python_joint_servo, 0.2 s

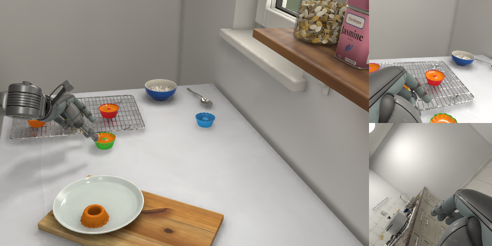R joints -13 55 125 -22 -42 162, 576 -538 330, 93 35 -7, 35 -94 1, 114, tips 18 -13 147, 25 124 148, 5 125 149, -15 125 145, -33 123 122. L joints 13 -6 98 -64 -108 129, 540 394 71, 43 48 -76, 69 -72 -7, 51, tips 18 -8 148, 18 -103 149, 8 -52 88, -12 -48 78, -25 -46 71. Torso joints 785. Camera 1208 -381 629, -39 79 -47, 88 46 5
right.servo_j([-0.223, 0.961, 2.176, -0.392, -0.740, 2.825])
right.gripper.move(0.114)
right.move_thumb(0.018, -0.013, 0.147)
right.move_index(0.025, 0.124, 0.148)
right.move_middle(0.005, 0.125, 0.149)
right.move_ring(-0.015, 0.125, 0.145)
right.move_little(-0.033, 0.123, 0.122)
left.servo_j([0.226, -0.097, 1.710, -1.118, -1.878, 2.246])
left.gripper.move(0.051)
left.move_thumb(0.018, -0.008, 0.148)
left.move_index(0.018, -0.103, 0.149)
left.move_middle(0.008, -0.052, 0.088)
left.move_ring(-0.012, -0.048, 0.078)
left.move_little(-0.025, -0.046, 0.071)
torso.move(0.785)

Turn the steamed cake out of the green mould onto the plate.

right.servo_j([-0.222, 0.961, 2.176, -0.391, -0.740, 2.824])
left.servo_j([0.216, -0.097, 1.666, -1.126, -1.830, 2.312])
